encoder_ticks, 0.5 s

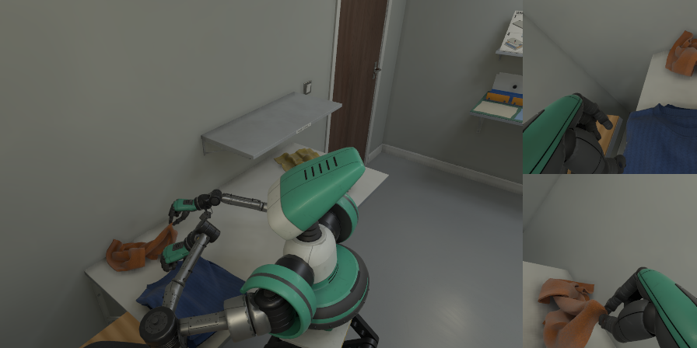R joints 51 32 -37 80 58 -34 -11, 700 -130 160, 47 28 -84, 72 44 54, 0, tips 16 39 124, 16 53 126, 6 45 63, -10 43 56, -22 42 51. L joints 83 38 -74 123 38 -115 97, 477 121 220, 14 9 -99, -85 -49 -17, 25, tips 14 -19 124, 15 -74 125, 6 -43 74, -10 -40 66, -21 -39 59. Torso joints 260. Base. Camera -234 781 1170, 40 -75 -53, -88 -47 -2
2628,2411,1626,2959,2712,1662,1919,0,16,39,124,16,53,126,6,45,63,-10,43,56,-22,42,51,2988,2486,1207,3449,2476,740,3149,25,14,-19,124,15,-74,125,6,-43,74,-10,-40,66,-21,-39,59,260,0,0,2048

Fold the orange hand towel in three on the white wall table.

2598,2440,1689,3047,2612,1674,2027,0,18,65,113,22,25,112,6,45,63,-10,42,56,-21,41,51,2988,2486,1207,3450,2476,740,3149,25,15,-19,124,15,-74,125,6,-43,74,-10,-41,66,-22,-39,60,260,0,0,2048
